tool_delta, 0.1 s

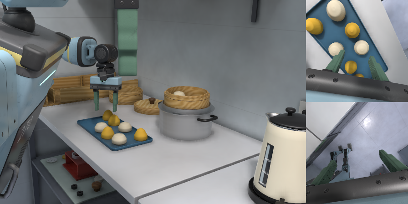R -33 64 428, 0 100 0, 9 0 -100, 110. L -176 377 1212, -2 100 -10, -98 0 21, 62. Base. Camera 477, 0 28 96, 100 -2 0

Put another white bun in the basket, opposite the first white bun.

R500500501500500500500 L505515528500500504500
